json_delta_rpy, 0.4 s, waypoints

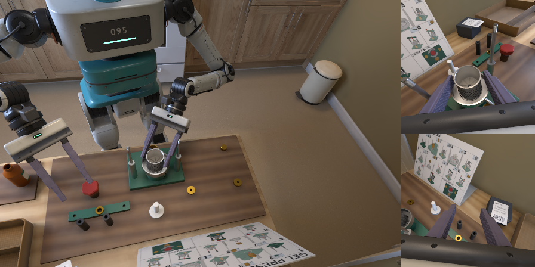R 516 -236 254, 74 24 -63, 31 -95 0, 59. L 452 -6 137, 54 -60 -59, -75 -66 0, 72. Base. Camera 840 -124 860, -48 35 -81, 44 89 12

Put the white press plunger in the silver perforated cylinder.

{"right": {"position": {"x": 11.3, "y": 32.3, "z": -26.1}, "rotation": {"roll": 0.4, "pitch": -0.4, "yaw": 8.2}, "grip": 0.43}, "left": {"position": {"x": -22.8, "y": 14.6, "z": 25.3}, "rotation": {"roll": -0.1, "pitch": 0.2, "yaw": 2.0}, "grip": 0.53}, "base": {"forward": -0.1, "left": 0.0, "turn_left": 0.0}}
